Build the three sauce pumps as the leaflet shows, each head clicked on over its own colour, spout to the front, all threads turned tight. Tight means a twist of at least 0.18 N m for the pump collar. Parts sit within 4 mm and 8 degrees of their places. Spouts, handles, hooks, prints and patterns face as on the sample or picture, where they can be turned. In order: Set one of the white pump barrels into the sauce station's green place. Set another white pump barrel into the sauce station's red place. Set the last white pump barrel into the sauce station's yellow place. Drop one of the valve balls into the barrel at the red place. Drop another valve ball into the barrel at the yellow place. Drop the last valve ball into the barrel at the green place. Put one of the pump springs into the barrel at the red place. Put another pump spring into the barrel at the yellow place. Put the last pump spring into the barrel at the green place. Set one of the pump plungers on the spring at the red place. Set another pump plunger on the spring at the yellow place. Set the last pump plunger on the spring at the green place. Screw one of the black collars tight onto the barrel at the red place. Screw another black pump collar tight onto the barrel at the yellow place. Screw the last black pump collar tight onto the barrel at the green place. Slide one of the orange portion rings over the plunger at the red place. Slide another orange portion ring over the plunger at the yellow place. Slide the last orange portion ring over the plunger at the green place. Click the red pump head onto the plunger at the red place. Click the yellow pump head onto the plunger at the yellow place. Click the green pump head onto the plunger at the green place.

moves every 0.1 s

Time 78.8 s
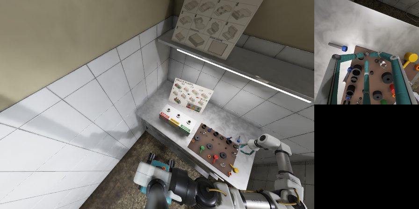C558 R690758295500600500424500435023t500482699i516509700m485509700e646663219

hold
hold
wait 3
R498504499t500498501i502501500m498501500
R498511498
R497518497
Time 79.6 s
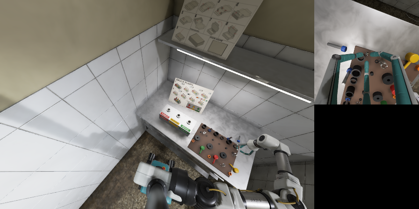C558 R690761294500600500424500435026t500481700i517510700m483510700e646663220

R498522498t500499500
R498520498
R498516499
R498509499
hold
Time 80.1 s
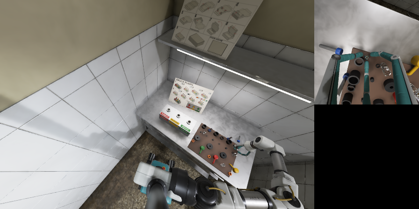C558 R690768294500600500424500435027t500480700i518510700m483510699e646665221

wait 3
Rt500503500i497499500m502499500
Rt500506500i496498500m504498500
Ri496498500
Rt500506500i496497500m504497500
Rt500506500i496497500m504497500
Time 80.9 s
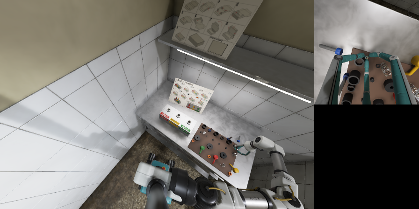C558 R690768294500600500424500435017t500486700i513508699m487508699e646665221

Ri496498500m504497500
Rt500501500i499500500m501500500
Rt500505498i494497498m506497498
Rt500509496i489493495m511494495
hold
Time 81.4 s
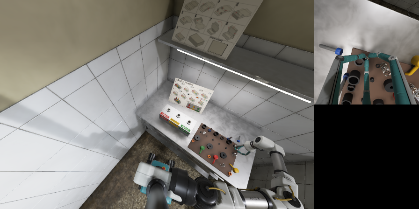C558 R690768294500600500424500435012t500490699i512507699m489507699e646665221

R498497499
R498491500i490494496
R495484501t500507498
R486474506
R474466513
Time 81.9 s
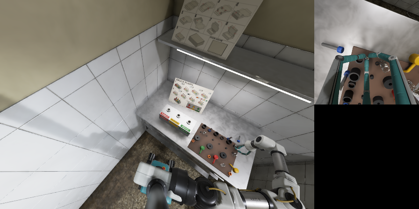C558 R689764295500600500424500435011t500490699i511506699m489507699e646664220

R461462520
R452463524
R446467526e502492506
R444469528e501494509
R443472529
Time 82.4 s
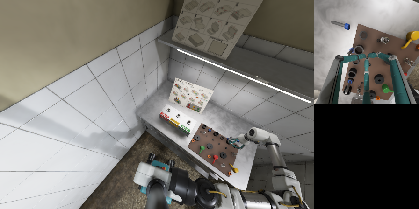C558 R668749305501600500424501435011t500490699i511506699m489506699e646660220

R442474529
R442476529
R441477529
R441478530
R441479530
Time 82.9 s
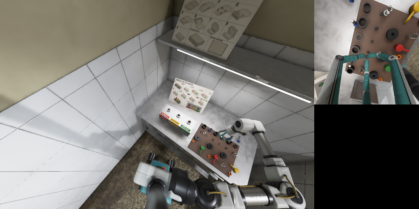C558 R643739318501600500424501435011t500490699i511506699m489506699e646661230

R440480530e498500536
R440481530e497498538
R440482530
R440483530500500501500
R440484530
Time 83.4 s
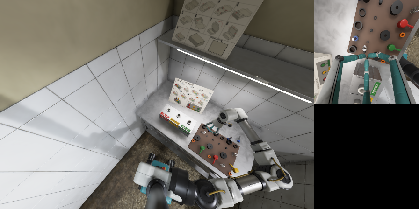C558 R617731332500600500424500435011t500490699i511506699m489506699e645660248

R440485530
R439487530
R439490530e481498550
R441494529
R445497527
